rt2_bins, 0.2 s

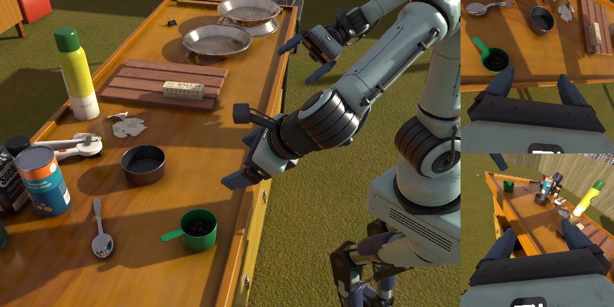R 318 192 1041, -2 97 -24, 88 14 46, 94. L 110 542 1045, 66 14 -74, 46 -85 25, 88. Camera -310 893 1531, 60 -47 -65, -61 -79 0

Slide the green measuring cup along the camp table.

0 119 164 125 130 129 132 0 125 149 113 129 151 140 16
